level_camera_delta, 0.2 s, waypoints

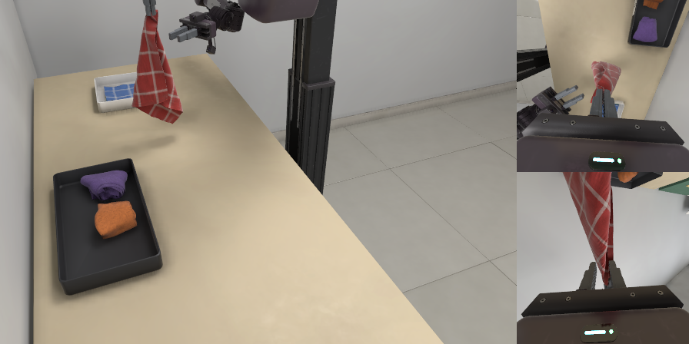R -244 469 1312, -56 0 -83, 83 0 -56, 23. L -291 366 1227, -2 100 5, -93 0 -37, 2. Base. Camera 803, 0 60 80, 100 0 0

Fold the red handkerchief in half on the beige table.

R499500502500500500500 L499500502500500500501 B500500500
